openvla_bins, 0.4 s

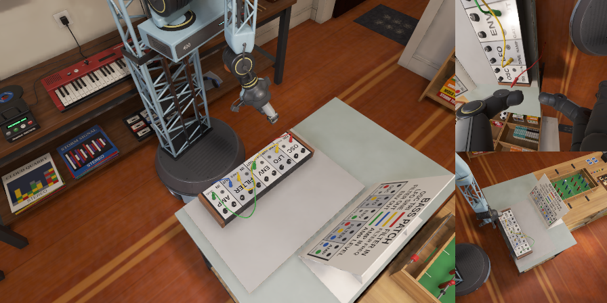R 148 -134 1071, 41 52 74, -47 -58 67, 26, tips 0 -26 158, 30 124 157, 0 23 160, -30 125 157. Base. Camera 1787, -6 -57 -82

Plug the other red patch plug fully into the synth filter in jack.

98 139 190 166 145 127 44 128 128 128 128 128 128 128 128 128 128 128 128 128 128 128
